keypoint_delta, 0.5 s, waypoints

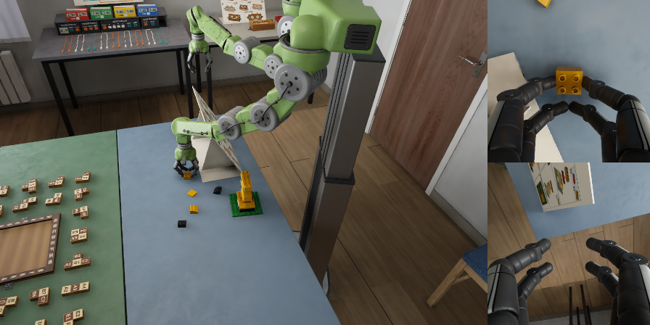R -199 750 1597, 0 100 0, -100 0 -7, 45, tips 19 -30 147, 18 31 147, -18 31 146, -18 -31 147. L -234 1054 1164, 0 100 0, -100 0 -1, 26, tips 19 21 146, 18 -21 146, -18 -7 141, -18 8 142. Base. Camera 1074, 2 65 76, 100 -2 0

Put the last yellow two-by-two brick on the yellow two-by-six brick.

R500500500496500500505500500t500500500i500500500m500500500r500500500 L500454500516501500485501500t500474489i500536483m500520490r500480490 B500500500
